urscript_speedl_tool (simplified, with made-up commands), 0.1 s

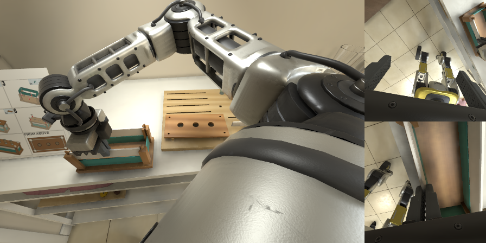R -228 378 220, 1 100 0, -8 0 100, 4. L -358 80 4, 0 100 0, 65 0 76, 110. Base. Head -49 48. Camera 1334, 0 74 67, 100 0 0

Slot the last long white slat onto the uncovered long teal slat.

right: speedl(in_tool([0.002, 0.001, 0.023, 0.00, 0.00, 0.00]), a=5)
right: rq_move(255)
left: speedl(in_tool([0.000, 0.000, 0.000, 0.00, 0.00, 0.00]), a=5)
left: rq_move(0)
set_base([0.000, 0.000, 0.00])
set_head([0.00, 0.00])
